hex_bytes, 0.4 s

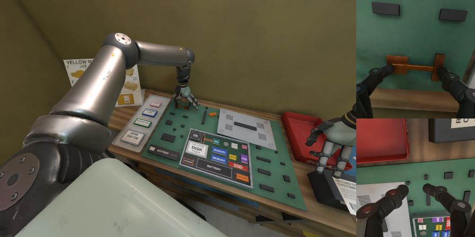R 516 416 224, 0 100 0, -32 0 -95, 21, tips 0 -20 145, 23 102 129, 0 19 147, -23 102 129. L 27 518 592, 1 100 0, -95 1 31, 65, tips 0 42 145, 23 -103 129, 0 -40 146, -23 -102 130. Base. Head 30 48. Camera 551, 0 74 67, 100 0 0

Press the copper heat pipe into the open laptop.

800800800800800800D488008008008008008008008008008008008008038067FB800800800A508007E680080080080080080E7FF800800800800800800800800
